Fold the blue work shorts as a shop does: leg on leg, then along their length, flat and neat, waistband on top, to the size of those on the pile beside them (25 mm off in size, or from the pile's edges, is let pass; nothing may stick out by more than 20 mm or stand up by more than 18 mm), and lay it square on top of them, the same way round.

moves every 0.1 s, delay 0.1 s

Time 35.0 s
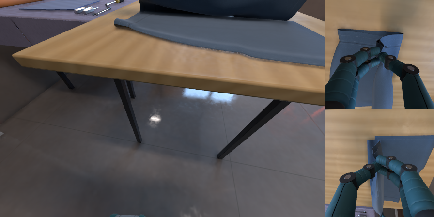C549 R585465350501600508482508402000t500494644i512501645m488503646e613430281 L483490371502600509518491598000t500507646i512493647m488494647e429427313 E505549

R496500520500497500500 L494500512500498500500 B486507488
R496500520 L494500512500498500500 B486507489
R495500519501498499500 L494500511500498500500 B487506490
R496500518501498499500 L495500510500498500500 B488505490
R497499517500498500500 L495500510501498500500 B488505490
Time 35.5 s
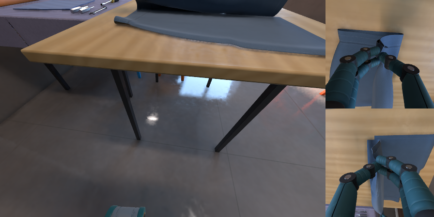C549 R582465361501600508486509401000t500494644i512501645m488503646e604430289 L479490378502600508513492599000t500507646i512493647m488494647e432430314 E505549

R497500516500498500500 L495501509501498500500 B489505491
R496500514 L495500508500498500500 B490505492
R497500513501499500500 L496500508 B491504492
R498500512500498500500 L497500507500499500500 B492504493
R498500510 L497500506 B493503494
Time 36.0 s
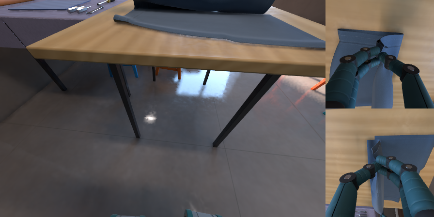C549 R581465369501600508489508401000t500495644i512501645m488503646e595431295 L477490383501600508510492599000t500507646i512493647m488494647e435432315 E505549

R497499508 L497500505500499500500 B494502496
R498499506 L498500504 B495502497
R500500504501499500500 L499500503 B497502497
R500500503 L499500501500499500500 B498501498
hold
